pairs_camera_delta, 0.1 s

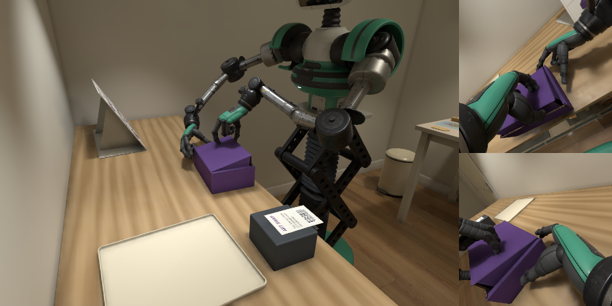R -108 -10 1078, 63 71 -32, -68 30 -67, 96, tips 15 -12 123, 24 106 124, 6 106 125, -10 40 66, -21 39 59. L -10 -50 1042, -5 93 37, 93 -9 36, 51, tips 15 -14 124, 24 -79 125, 6 -81 125, -10 -40 66, -22 -39 60. Base. Camera 475, 1 -92 -39

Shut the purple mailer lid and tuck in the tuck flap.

R: position x=-2 y=-1 z=+2 rotation rx=+0.0 ry=+1.2 rz=+0.5 thumb thumb_x=+0 thumb_y=+0 thumb_z=+0 index index_x=+0 index_y=+1 index_z=+0 middle middle_x=+0 middle_y=+0 middle_z=+0 ring ring_x=+0 ring_y=+0 ring_z=-1 little little_x=+1 little_y=+0 little_z=-1 | L: position x=+6 y=+10 z=+4 rotation rx=+1.8 ry=+1.4 rz=-3.4 grip=-3 thumb thumb_x=+0 thumb_y=-2 thumb_z=+0 index index_x=+0 index_y=-1 index_z=+0 middle middle_x=+0 middle_y=+5 middle_z=+0 ring ring_x=+0 ring_y=+0 ring_z=+0 little little_x=+0 little_y=+0 little_z=+0
